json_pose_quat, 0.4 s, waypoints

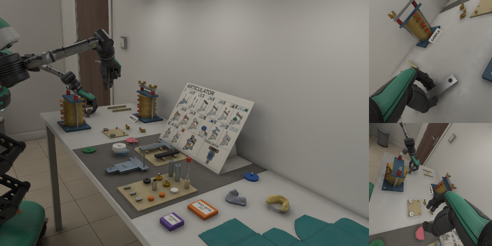R 605 -180 263, 0 1 -100, 20 98 1, 32, tips 15 23 125, 24 70 126, 6 70 125, -10 40 66, -22 39 59. L 481 277 15, 0 4 -100, -100 0 0, 19, tips 15 -28 124, 24 -62 125, 7 -62 125, -10 -40 60, -21 -40 54. Base. Camera 650 -1449 513, 22 93 -31, 98 -21 6
{"right": {"position": [0.605, -0.180, 0.263], "rotation": [0.003, -0.098, -0.995, -0.006], "gripper": 0.032, "thumb": [0.015, 0.023, 0.125], "index": [0.024, 0.070, 0.126], "middle": [0.006, 0.070, 0.125], "ring": [-0.010, 0.040, 0.066], "little": [-0.022, 0.039, 0.059]}, "left": {"position": [0.481, 0.277, 0.015], "rotation": [0.014, -0.706, 0.708, 0.015], "gripper": 0.019, "thumb": [0.015, -0.028, 0.124], "index": [0.024, -0.062, 0.125], "middle": [0.007, -0.062, 0.125], "ring": [-0.010, -0.040, 0.060], "little": [-0.021, -0.040, 0.054]}, "base": [0.000, 0.000, 0.000]}

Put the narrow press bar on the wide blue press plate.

{"right": {"position": [0.605, -0.179, 0.263], "index": [0.024, 0.071, 0.126], "little": [-0.021, 0.039, 0.060]}, "left": {"position": [0.479, 0.267, 0.046], "rotation": [0.013, -0.712, 0.702, 0.017], "gripper": 0.005, "thumb": [0.016, -0.043, 0.120], "index": [0.023, -0.054, 0.123], "middle": [0.006, -0.054, 0.122], "ring": [-0.010, -0.042, 0.056], "little": [-0.021, -0.041, 0.051]}}
